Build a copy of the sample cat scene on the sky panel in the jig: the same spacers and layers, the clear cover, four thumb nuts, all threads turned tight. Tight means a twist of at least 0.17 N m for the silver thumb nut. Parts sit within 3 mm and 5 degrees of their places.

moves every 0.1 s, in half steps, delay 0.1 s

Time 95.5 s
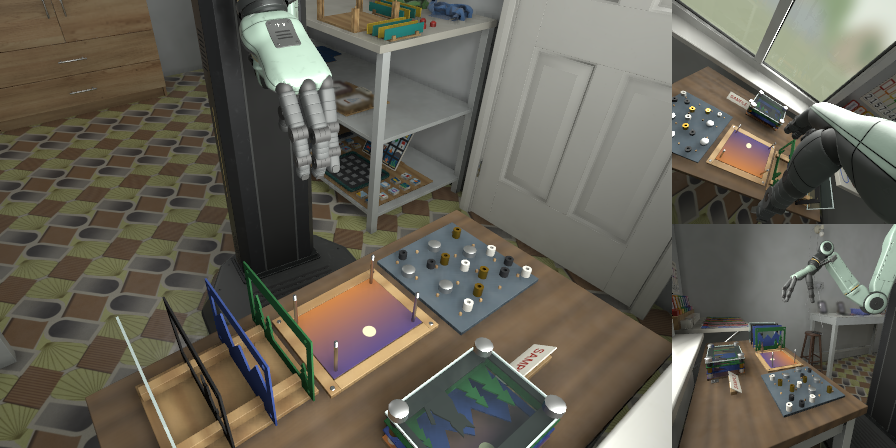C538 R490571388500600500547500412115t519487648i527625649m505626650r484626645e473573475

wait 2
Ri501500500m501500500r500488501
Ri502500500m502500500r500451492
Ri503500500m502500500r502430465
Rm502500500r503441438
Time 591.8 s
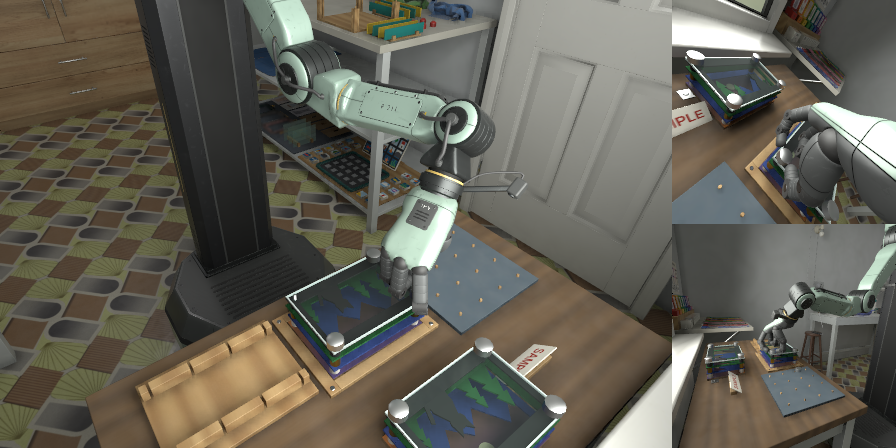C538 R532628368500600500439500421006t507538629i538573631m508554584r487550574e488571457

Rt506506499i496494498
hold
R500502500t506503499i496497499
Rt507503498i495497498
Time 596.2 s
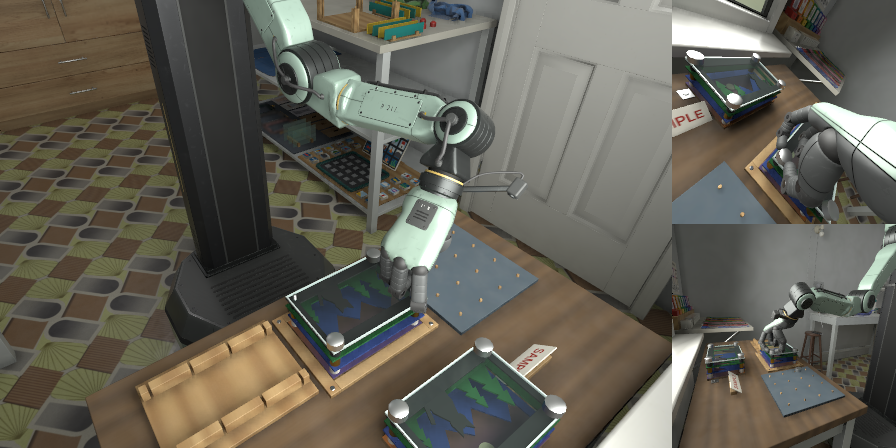C538 R532628368500600500439500421003t510540629i534570631m508554584r487550574e488571457

Rt509503498i493497498
Rt509504498i493497498
Rt509504498
Rt508505497
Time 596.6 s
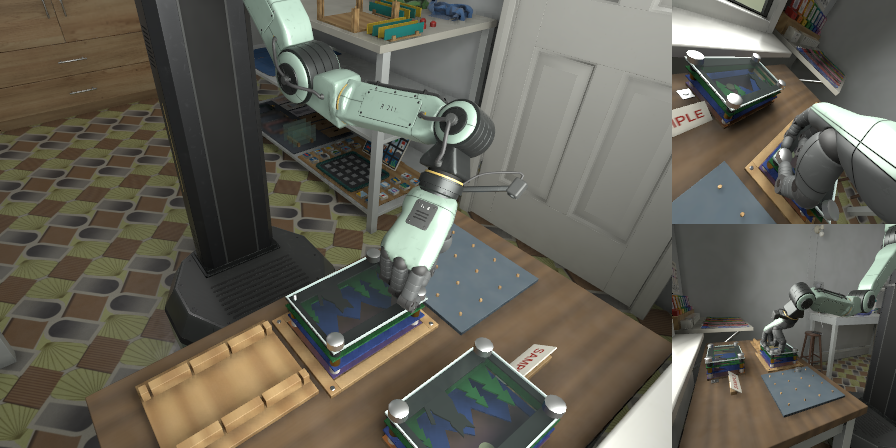C538 R532628368500600500439500421008t518537629i526575632m508554584r487550574e488571457

Rt504499499i499500499
Rt503498499i499503499
Rt502497500i499504500
Rt498498500i501503500
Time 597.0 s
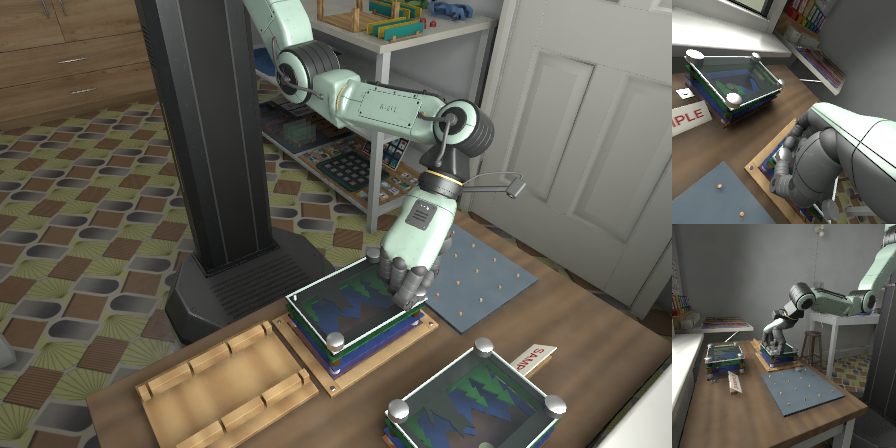C538 R532628368500600500439500421012t523535629i524577631m508554584r487550574e487571457

Rt491500500i507500500
Rt486502500i512497500
Rt486504500i513494500
Rt491505500i507494500
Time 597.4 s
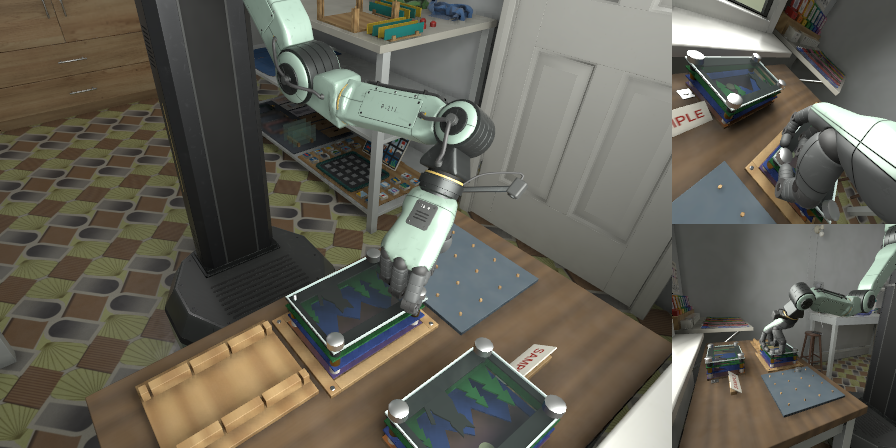C538 R532628368500600500439500421012t512535629i533577631m508554584r487550574e488571457

Rt499507499i501493499
Rt504508499i496492498
Rt505507499i495493498
Rt505504499
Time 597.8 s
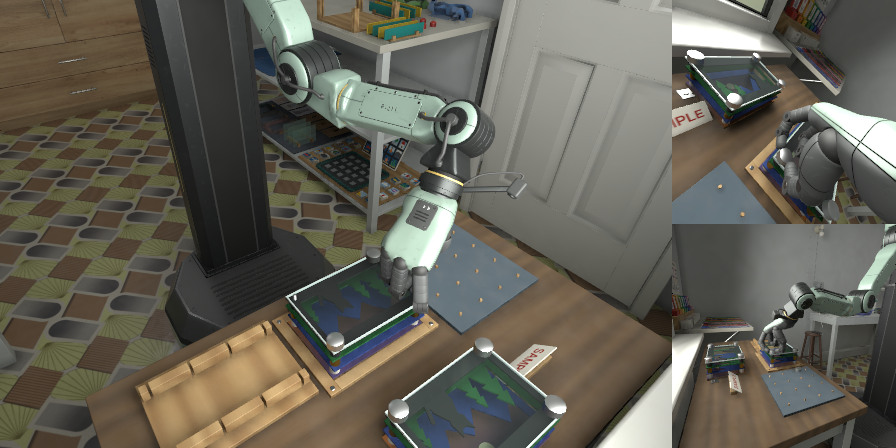C538 R532628368500600500439500421001t509541629i536569631m508554584r487550574e488571457

Rt506503498i496496498
Rt507503498i496497498
Rt508503498i495497497
Rt509503498i494498497
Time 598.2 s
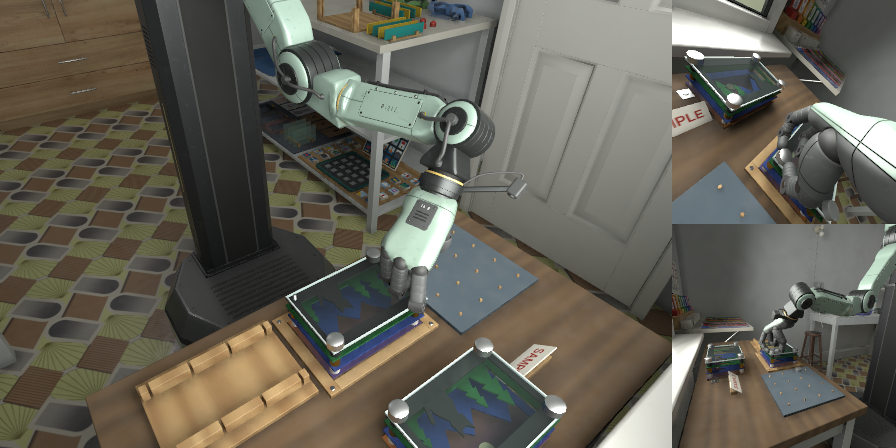C538 R532628368500600500439500421004t511539629i533571631m508554584r487550574e488571457

Rt509503498i493497498
Rt509504498i494496498
Rt508504498i496495498
hold
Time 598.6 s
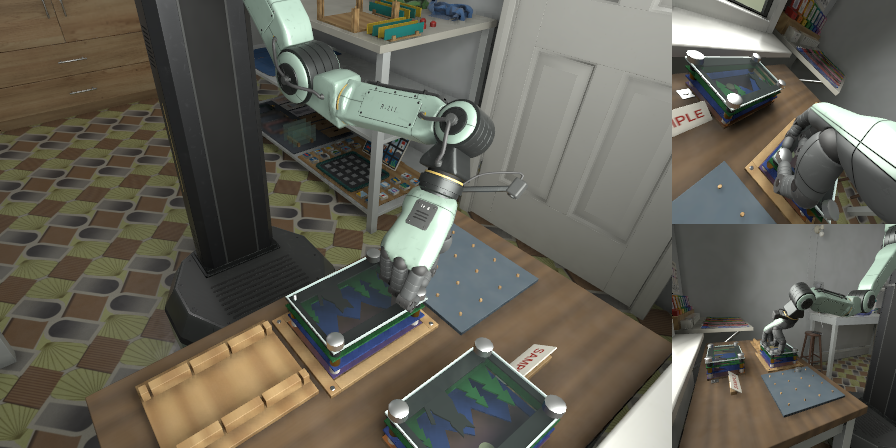C538 R532628368500600500439500421009t519537629i525575632m508554584r487550574e488571457

Rt503499499i499501499
Rt502498499i499504500
Rt500498499i500504499
Rt495499500i505502500
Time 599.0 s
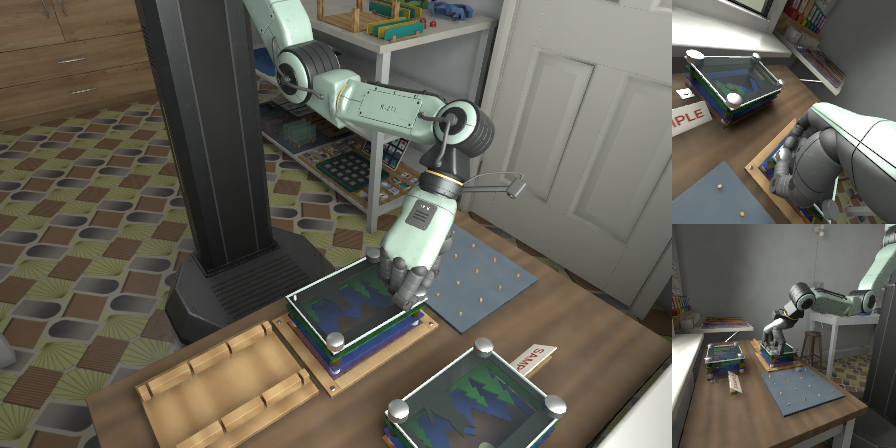C538 R532628368500600500439500421012t523535629i523578631m508554584r487550574e487571457

Rt488501500i511498500
Rt485503500i513495500
Rt489505500i510494500
Rt496506500i503494500
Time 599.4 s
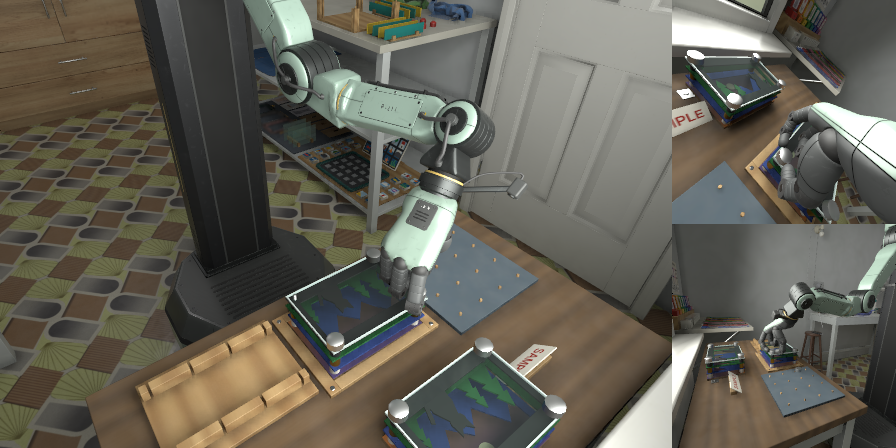C538 R532628368500600500439500421010t509536628i536575631m508554584r487550574e488571457

Rt502507499i498493498
Rt505507499i495492498
Rt506505499
Ri496496499
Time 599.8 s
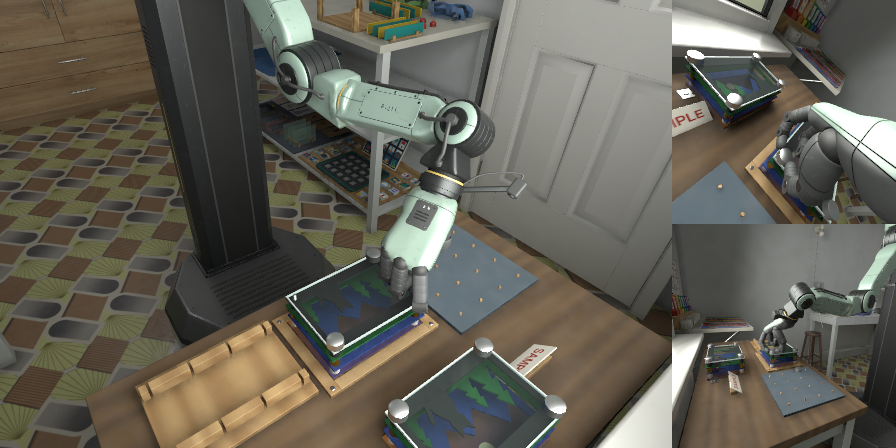C538 R532628368500600500439500421001t509541629i536570631m508554584r487550574e488571457

Rt507503498
R500502500t508503498i495497497
Rt509503498i494497497
Rt509503498i493497497
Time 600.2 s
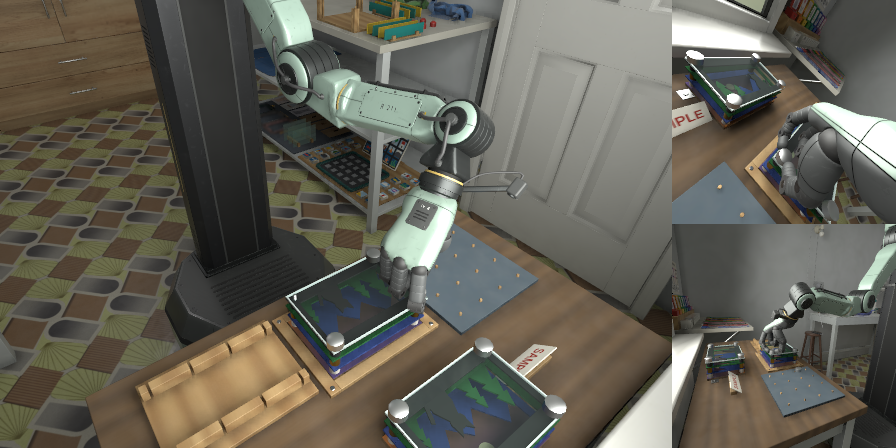C538 R532628368500600500439500421005t513539629i533572632m508554584r487550574e488571457

Rt509504497i494496497
Rt508505497i495495497
Rt507505498
Rt503499500i498500500
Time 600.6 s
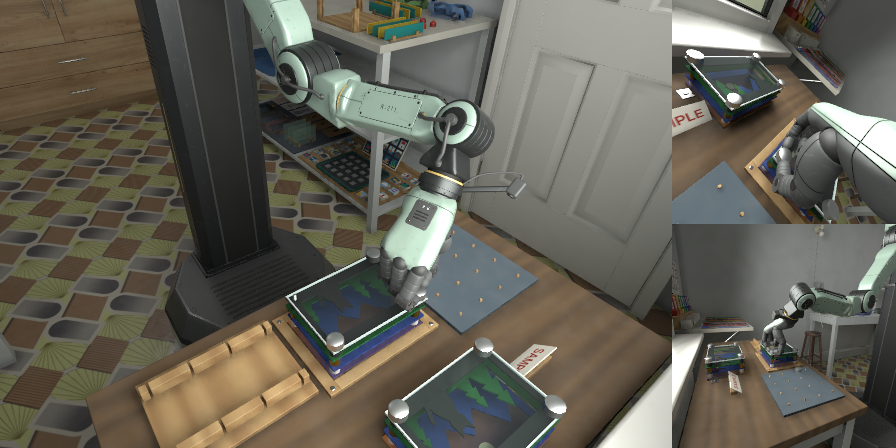C538 R532628368500600500439500421009t521537629i524575631m508554584r487550574e487571457

Rt502498500i499503500
Rt501497499i499504500
Rt498498499i503503499
Rt491500500i509500500
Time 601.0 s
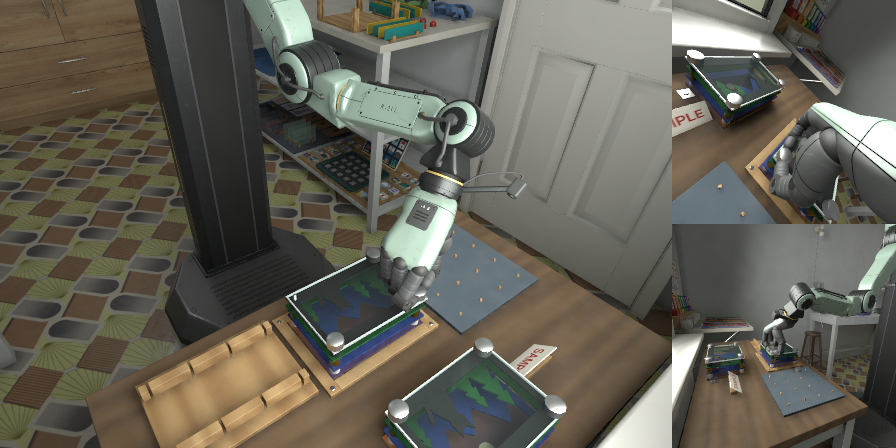C538 R532628368500600500439500421013t523534629i523578631m508554584r487550574e488571457

Rt486503500i513496500
Rt486505500i512494500
Rt493505499i506493499
Rt500506500i500493499
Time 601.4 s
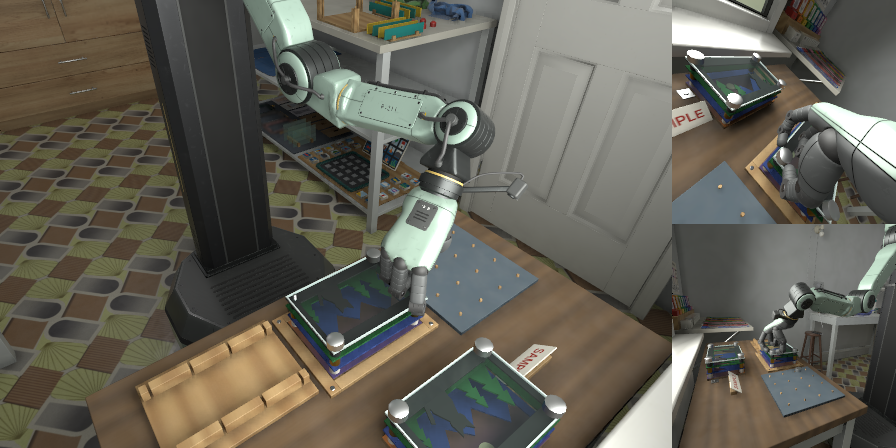C538 R532628368500600500439500421008t508537628i538574631m508554584r487550574e488571457

Rt505508499i496492498
Rt506506499i495494498
hold
Rt506503498i496497498
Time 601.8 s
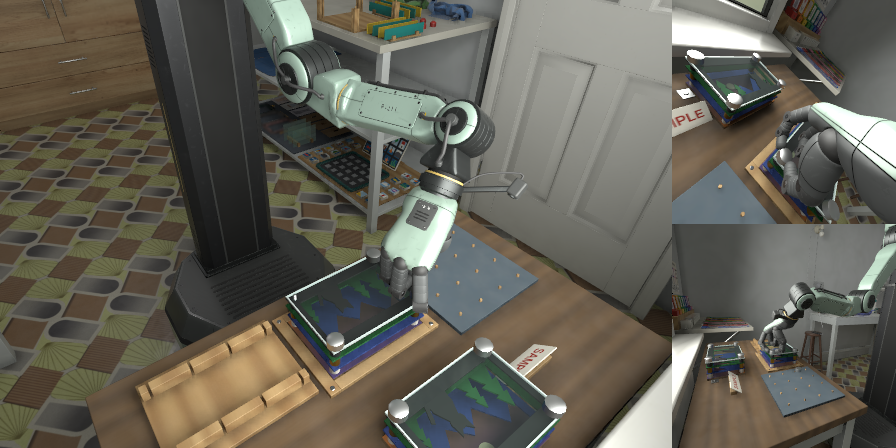C538 R532628368500600500439500421002t509541629i536570631m508554584r487550574e488571457

Rt507503499i495497498
Rt508503498i494497498
Rt509503498i494497498
Rt509504497i494496497
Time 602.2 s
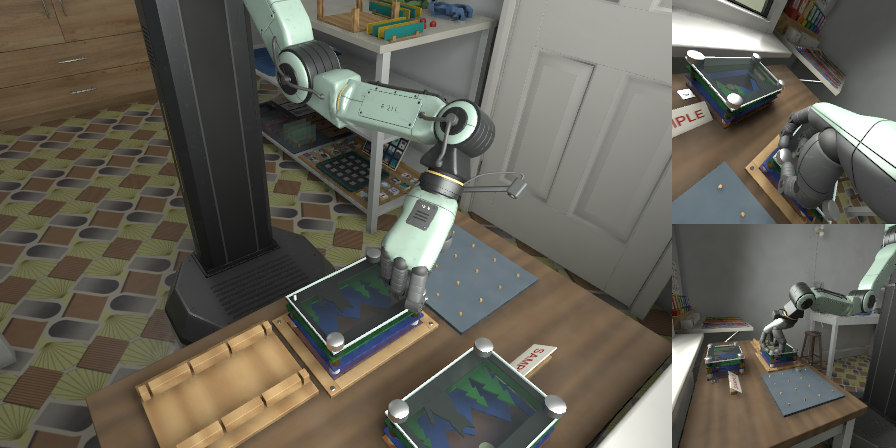C538 R532628368500600500439500421006t514538629i531573632m508554584r487550574e488571457

Rt508504497i494495497
Rt507505497i496495497
Rt504499499i498499499
Rt502498500i500502500
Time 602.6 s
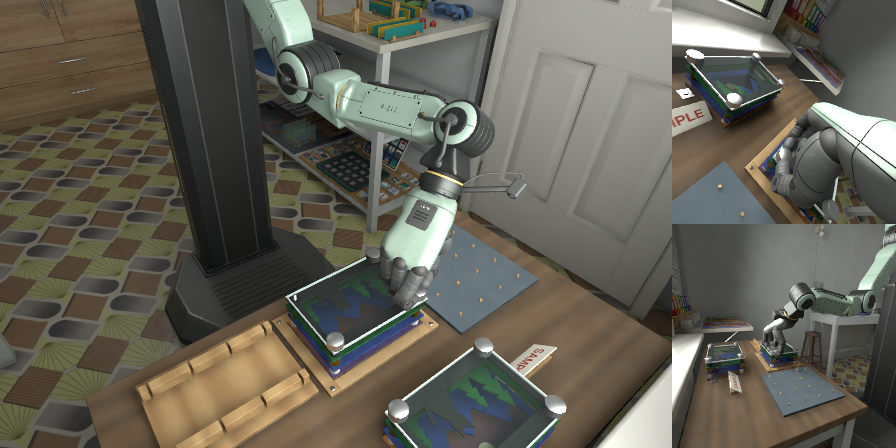C538 R532628368500600500439500421009t522536629i523575631m508554584r487550574e488571457

Rt501497500i499504500
Rt499498500i501503500
Rt493500500i506501500
Rt487502500i512497500
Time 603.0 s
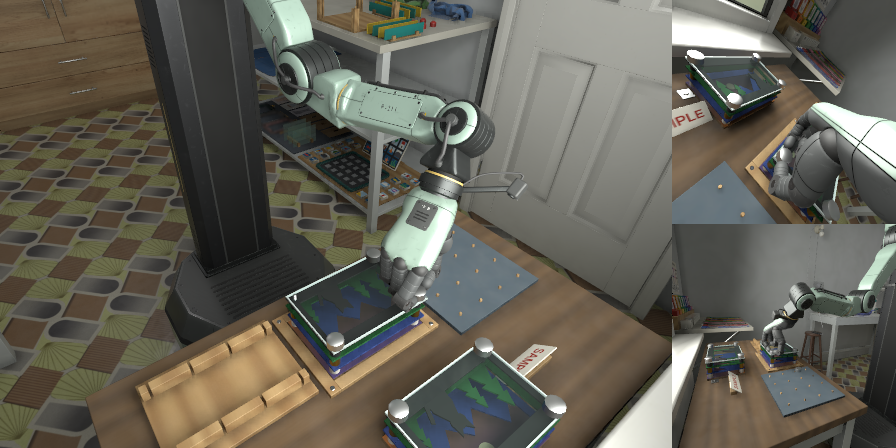C538 R532628368500600500439500421014t522533629i524579631m508554584r487550574e488571457

Rt485504500i513494500
Rt490505499i508494499
Rt497506499i502494499
Rt503507499i497493498
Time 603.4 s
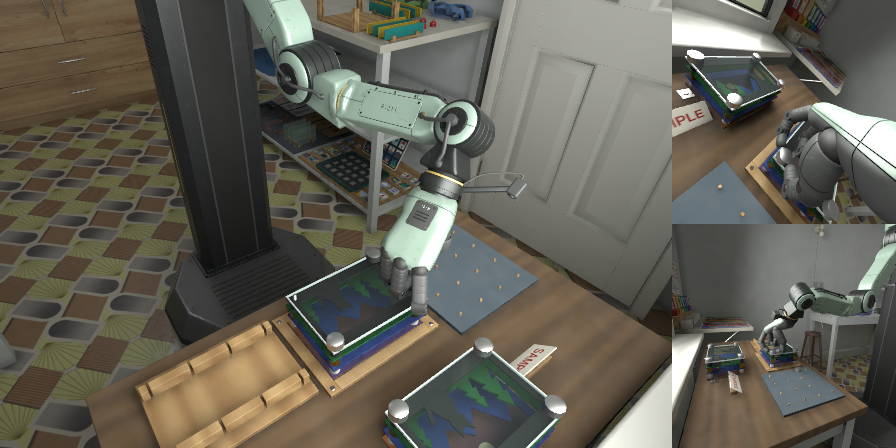C538 R532628368500600500439500421006t507538628i538573631m508554584r487550574e488571457

Rt506507499i496492498
Ri496495498
Rt505504499
hold
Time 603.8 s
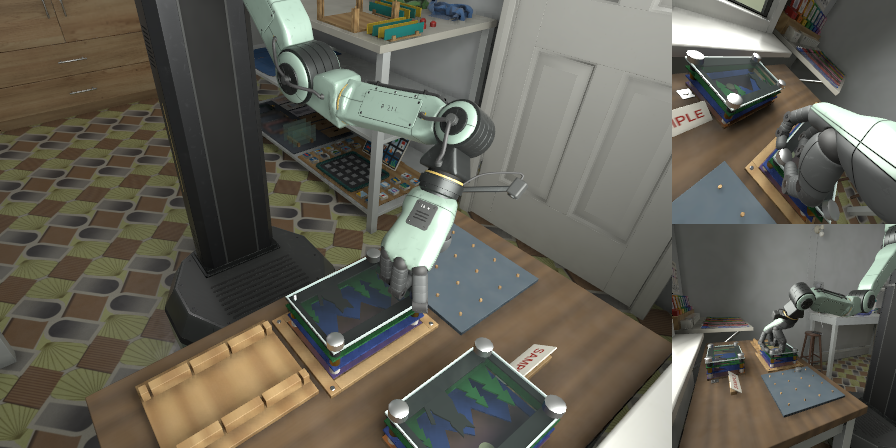C538 R532628368500600500439500421001t509541629i536569631m508554584r487550574e488571457

Rt505503499i497496498
Rt506503499
Ri497496498
Ri497496498
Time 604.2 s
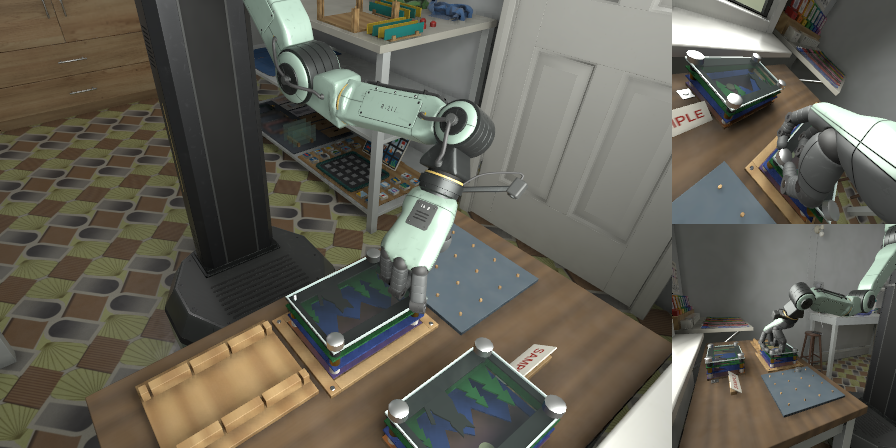C538 R532628368500600500439500421003t510540629i534570631m508554584r487550574e488571457

Rt505504498
Rt505504498i497496498
Rt501499499i500501499
Rt499497500i502504500
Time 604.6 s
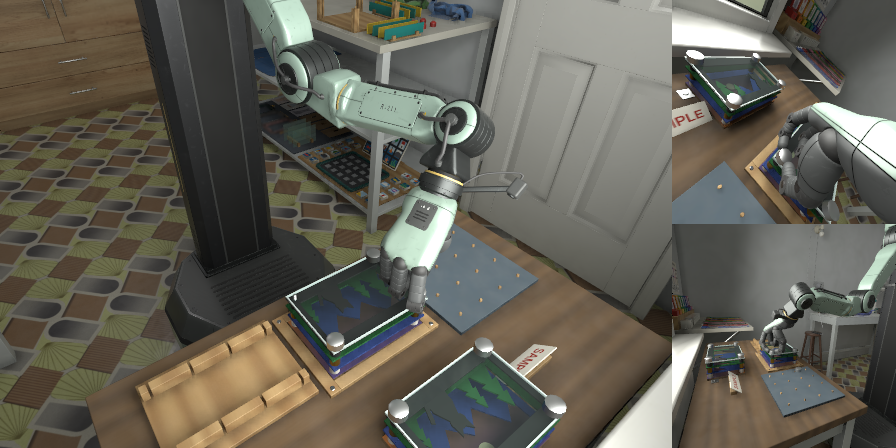C538 R532628368500600500439500421005t512539629i533572631m508554584r487550574e488571457

Rt498497500
Rt497498500i502502500
Rt496500500i503499500
Rt496502500i503498500
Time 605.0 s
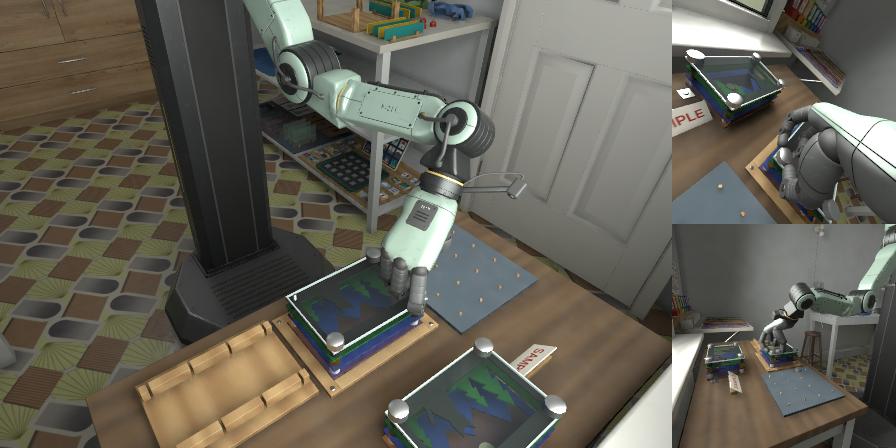C538 R532628368500600500439500421010t509536629i535575631m508554584r487550574e488571457

hold
Rt500504499i500497499
Rt504506499i498494498
Rt506508499i496492498
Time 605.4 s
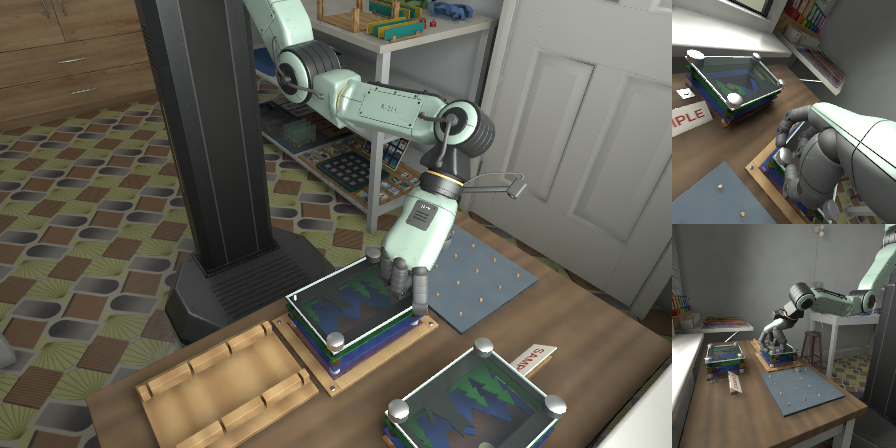C538 R532628368500600500439500421005t507539628i538572631m508554584r487550574e488571457

Rt506505500i496494499
hold
hold
R500502500i497496498
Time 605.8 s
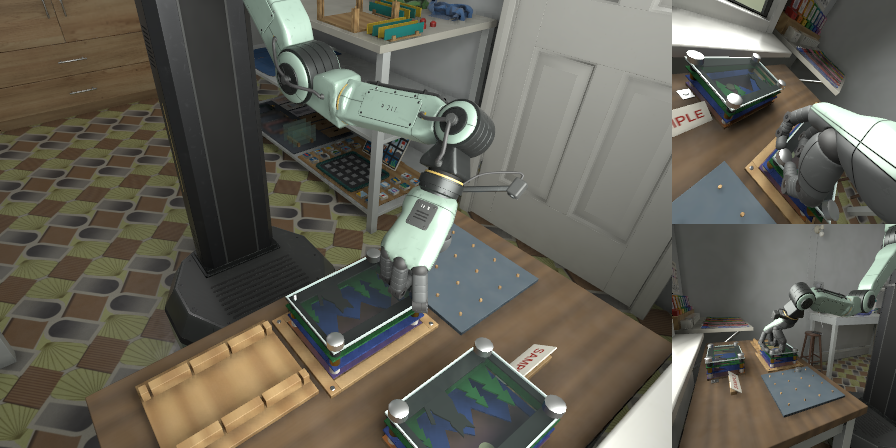C538 R532628368500600500439500421002t509541629i536569631m508554584r487550574e488571457

hold
hold
Rt505504498
hold
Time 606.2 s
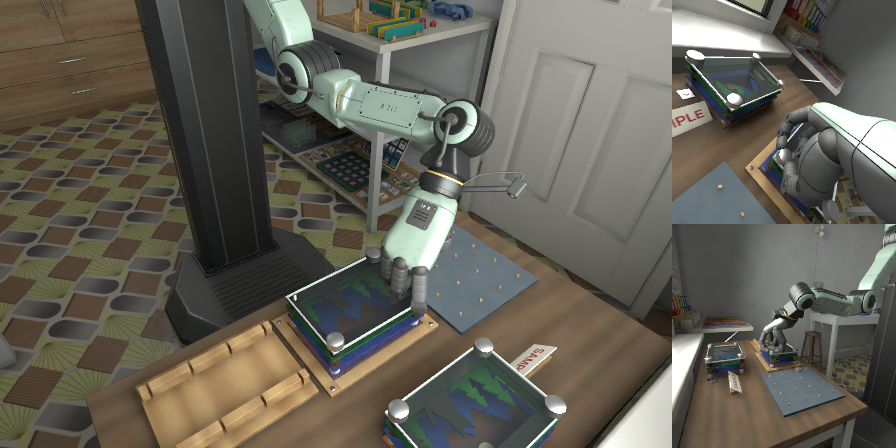C538 R532628368500600500439500421002t509541629i535570631m508554584r487550574e488571457

hold
Rt503505498
Rt501502499i499499498
Rt498498499i502503499
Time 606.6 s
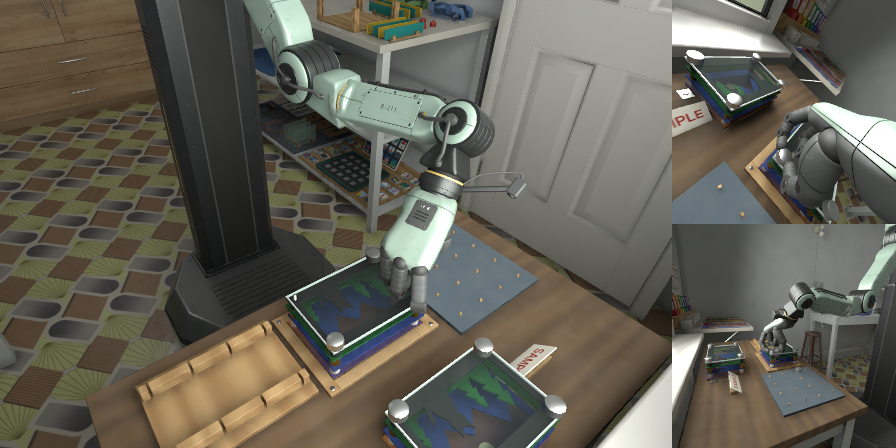C538 R532628368500600500439500421002t510540629i535570631m508554584r487550574e488571457

Rt497497500i502504500
Rt501496500i500505500
Rt506496500i494505500
Rt511496500i490505500
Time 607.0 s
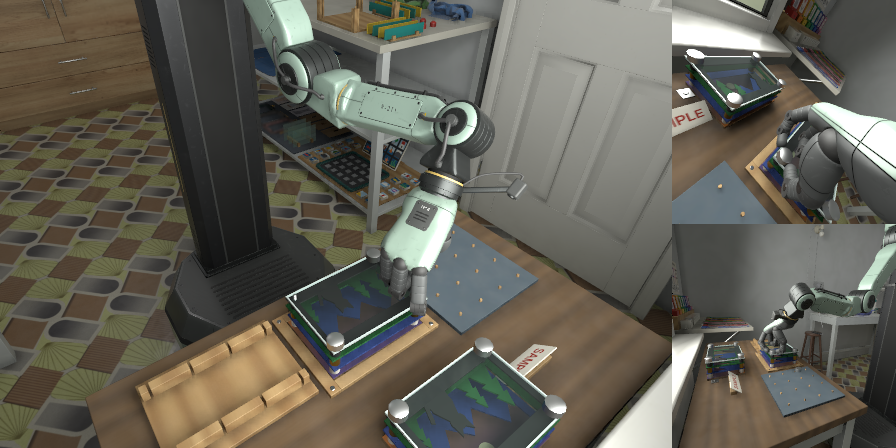C538 R532628368500600500439500421008t509537628i536575631m508554584r487550574e488571457

Rt511497500i489504500
Rt499500500i501500500
Rt502499501i497502500m500499504r500499504
Rt503498501m500499505r500499505
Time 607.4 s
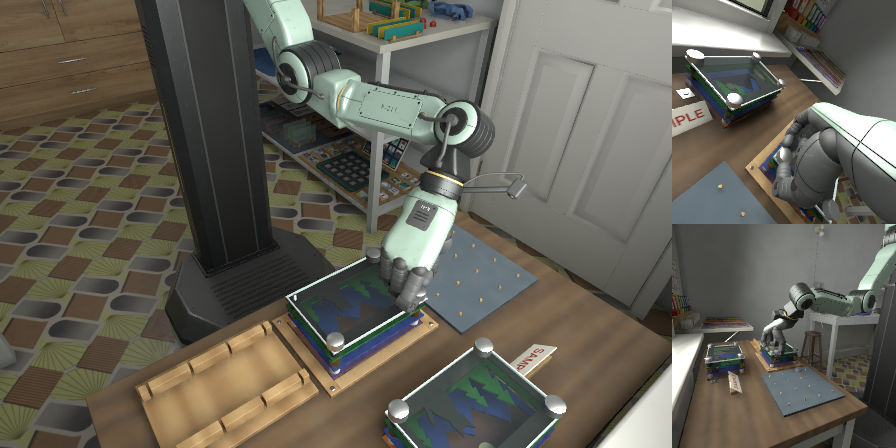C538 R532628368500600500439500421013t517534628i529579631m508554584r487550574e488571457

Rt505500500i495500500m500499505r500499505
Rm500499502
hold
Rt501500500
hold
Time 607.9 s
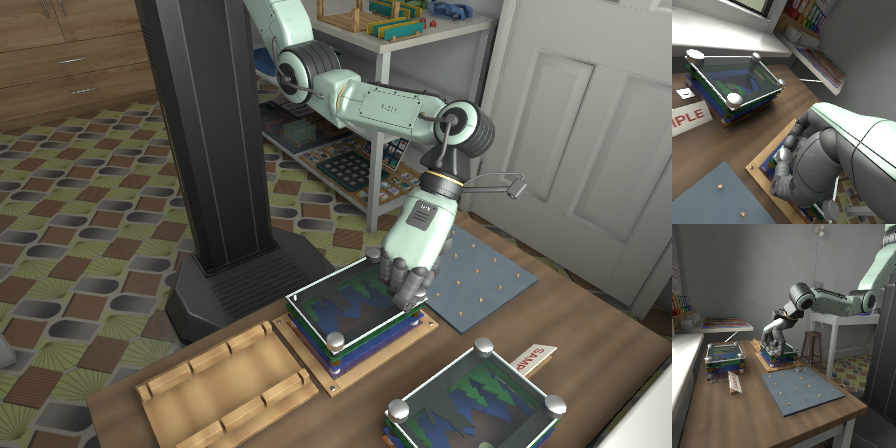C538 R532628368500600500439500421012t522534629i524579631m508552590r487549580e488571457

hold
hold
hold
Rt500502500i500497500
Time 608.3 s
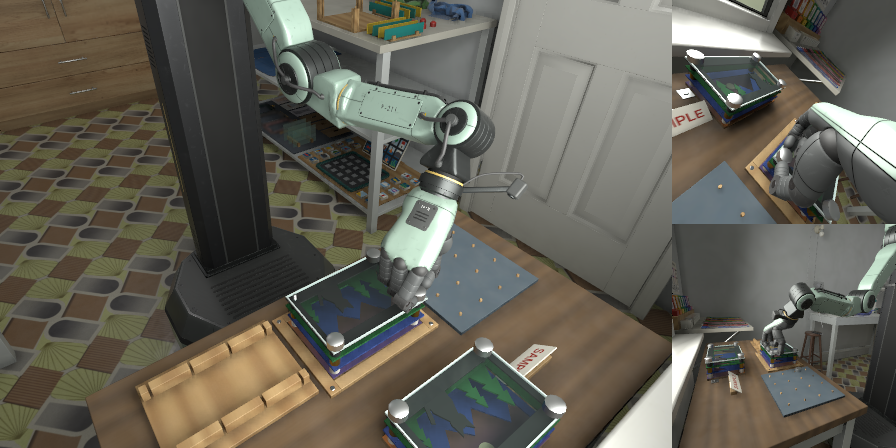C538 R532628368500600500439500421013t522534629i524579631m508552590r487549580e488571457

Rt500505500i500495500
Ri500494500
Rt500500499i500499499
Rt500503498i501496497m500500498r500500498
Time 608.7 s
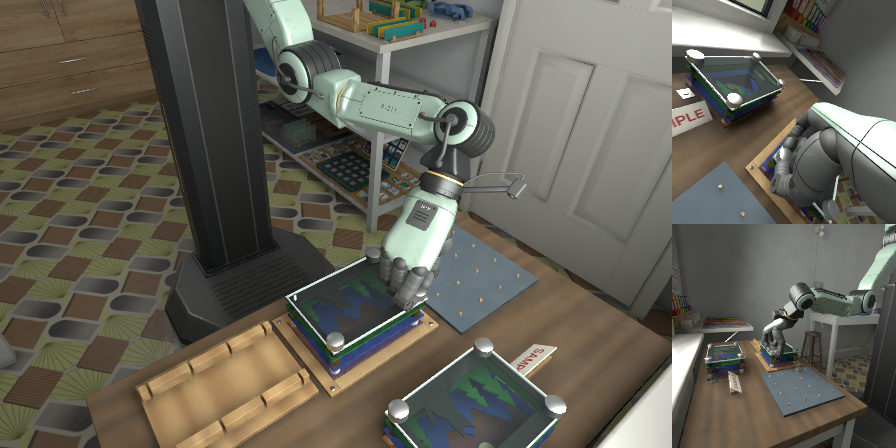C538 R532628368500600500439500421009t522536629i523576632m508552590r487549580e488571457

R500502500t501506497i502493496m500499496r500500496
Rt501508497i502492496
Rt501508497i501491497m500500496r500500496
Rt501508497m500500496r500500497
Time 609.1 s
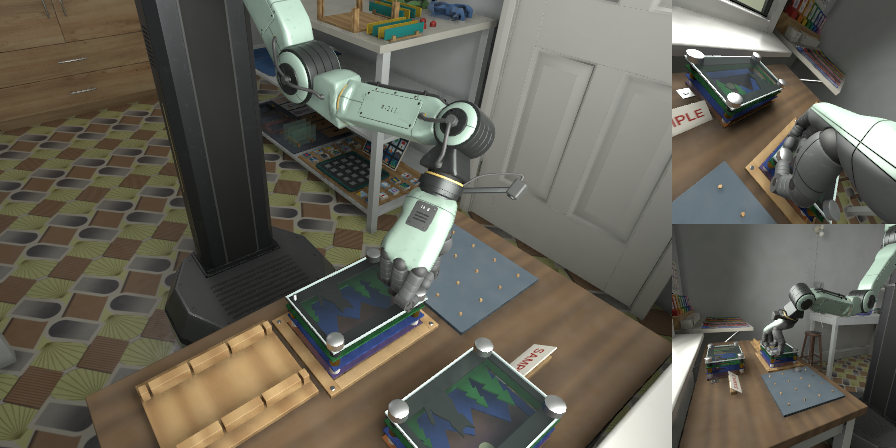C538 R532628368500600500439500421008t522536628i524575630m508551586r487549576e488571457

Rm500500496r500500497
Rm500500496r500501497
hold
Rm500500496r500501497
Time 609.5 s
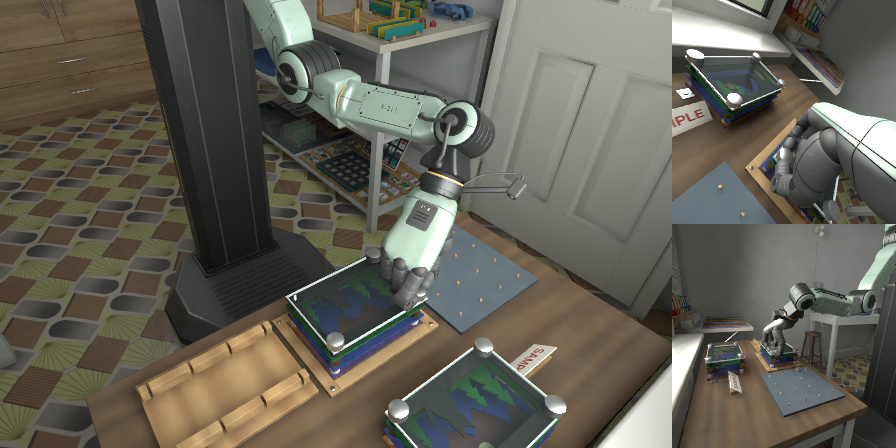C538 R532628368500600500439500421008t522536628i524575630m508552581r487549573e488571457

hold
Rm500501497r500501497
hold
hold
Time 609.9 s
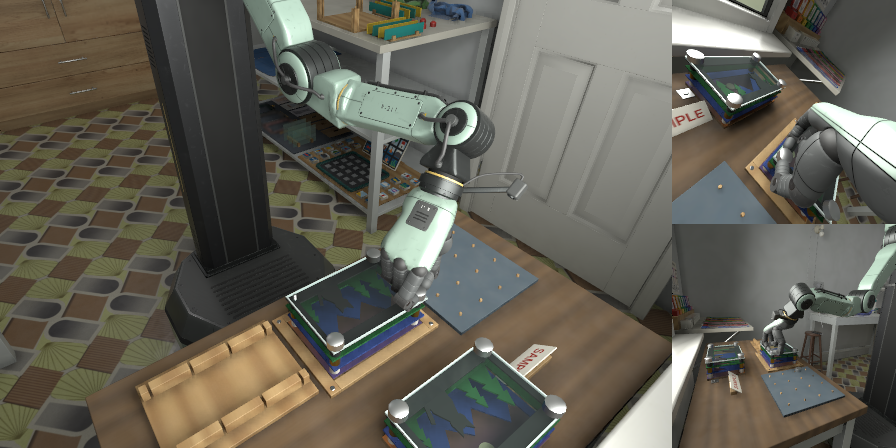C538 R532628368500600500439500421008t522536628i524575630m508552577r487550569e488571457

Rm500501499r500501499
hold
hold
Rt501506497i501494497m500500501r500499501
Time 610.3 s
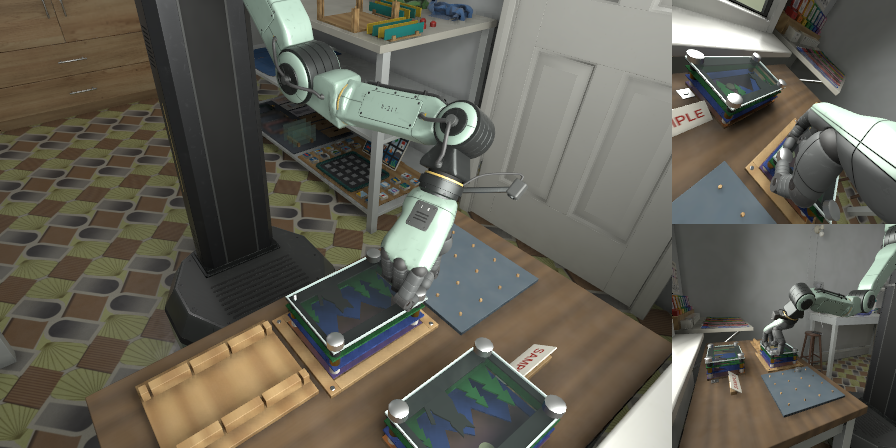C538 R532628368500600500439500421008t522536628i524575630m508553576r487552568e488571457

Rt500499500i500503500m500499503r500499502
Rt499497500i501505500m500499504r500499503
Rt495498500i505503500r500500503
Rt490500500i510499500m500500503r500500503
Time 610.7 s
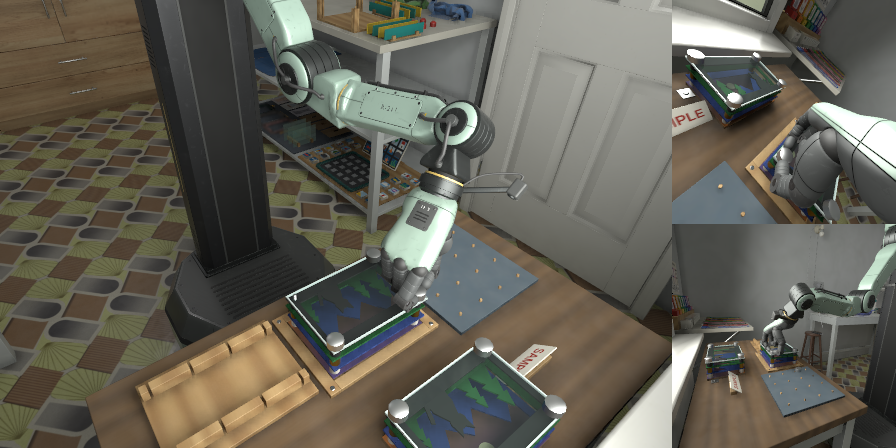C538 R532628368500600500439500421011t522535628i524578630m508553578r487551569e488571457

Rt487503500i512496500
Rt489505500i509494500m500500502r500499502
Rt496506499i503493499m500500502
Rt504509498i497491497
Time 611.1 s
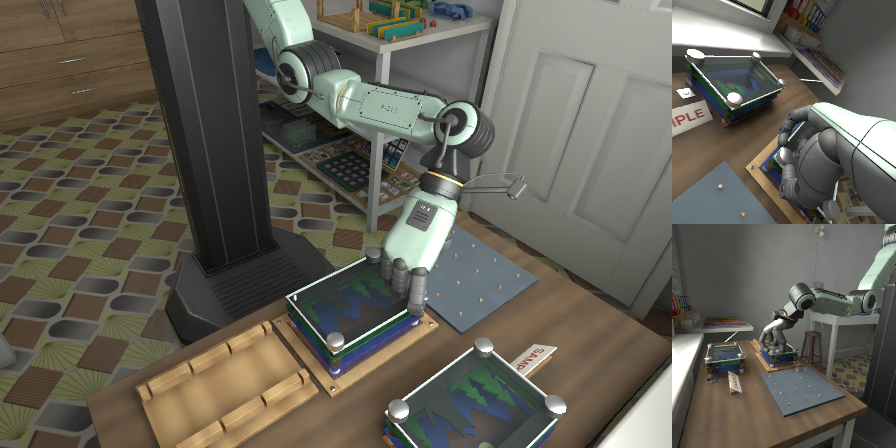C538 R532628368500600500439500421008t509537628i537575631m508553581r487550573e488571457

Rt508511497i494489496r500500501
Rt509508498m500500501
Ri495493497r500500501
Rt509507497i494493496
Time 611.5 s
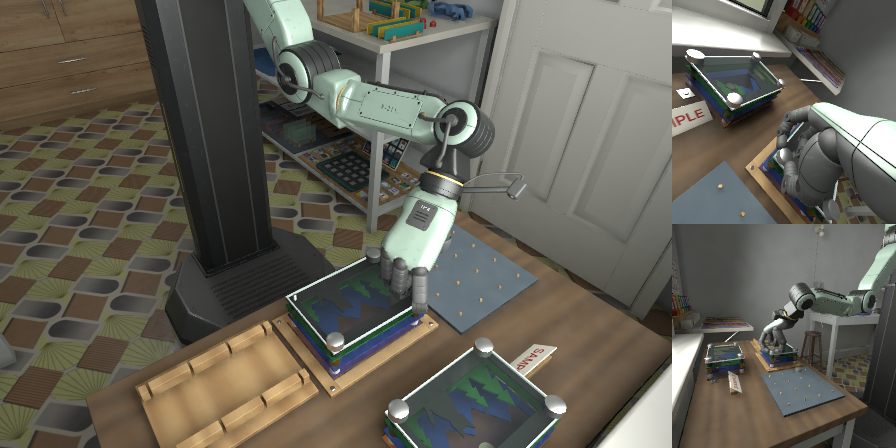C538 R532628368500600500439500421001t510541628i536570630m508553583r487550574e488571457

Rt509507497r500500501
Rt510508496i494493495
Rt510508495i494493495
Rt510509495i494492495m500500501
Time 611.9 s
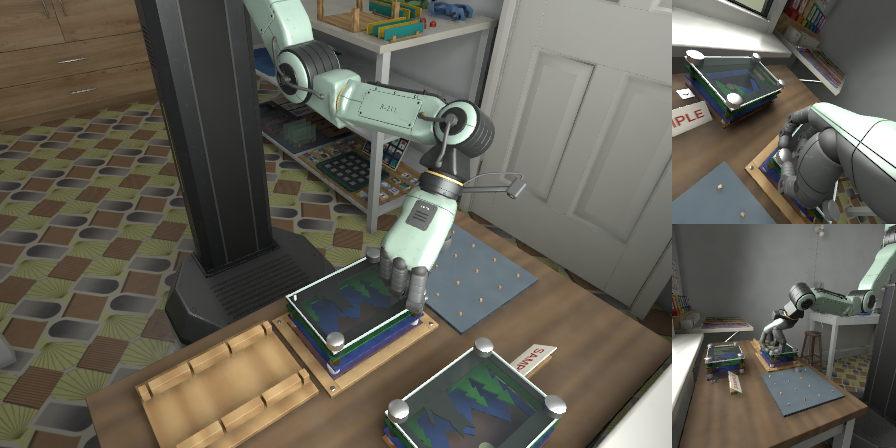C538 R532628368500600500439500421005t514538629i532572631m508553583r487550575e487571457

Rt509510495
Ri498491496
Rt502499500i498500500
Rt501498500i499503500
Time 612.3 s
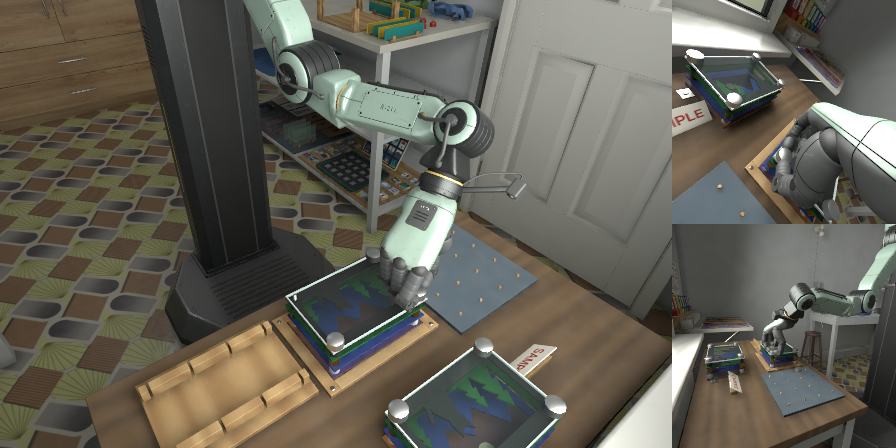C538 R532628368500600500439500421008t522537629i525575631m508553584r487550575e487571457

Rt500497499i500505499
Rt497498499i503503499
Rt492500500i508500500
Rt488502500i512496500
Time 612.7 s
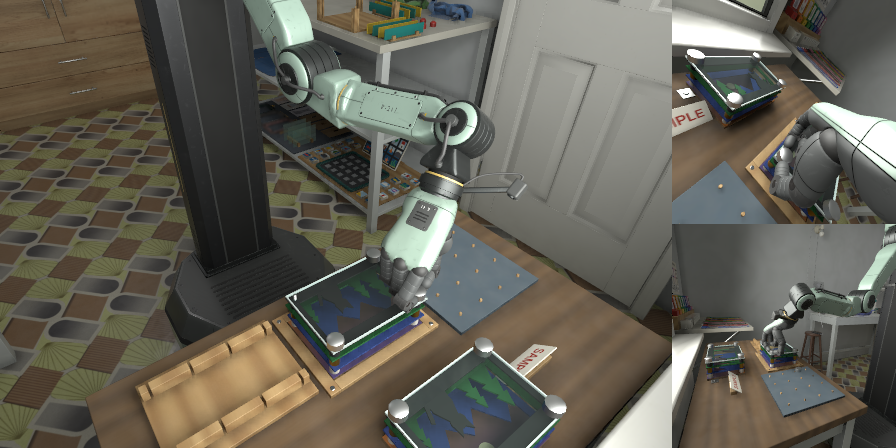C538 R532628368500600500439500421013t521534628i524579630m508553584r487550575e488571457

Rt488504500i512494500
Rt493506500i506494500
Rt501509499i499492499
Rt507511498i494490497
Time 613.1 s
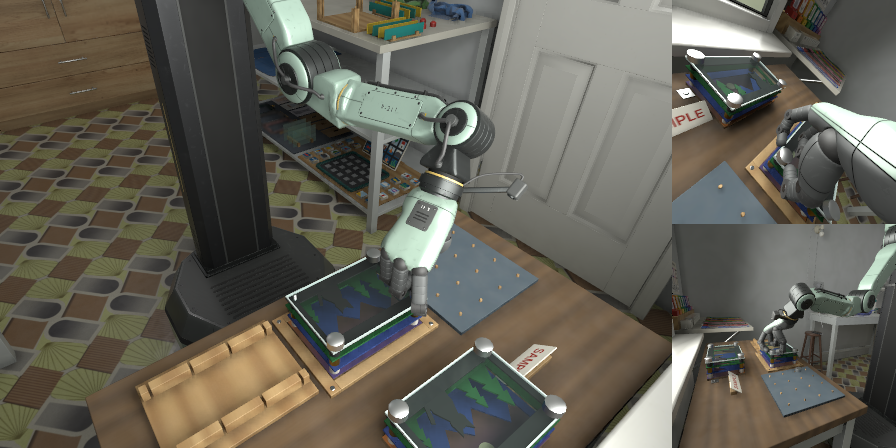C538 R532628368500600500439500421006t508538628i538574630m508553584r487550575e488571457

Rt508511497i494490496
Rt509507497i495492496
Ri495493496
Rt509507496i493493495
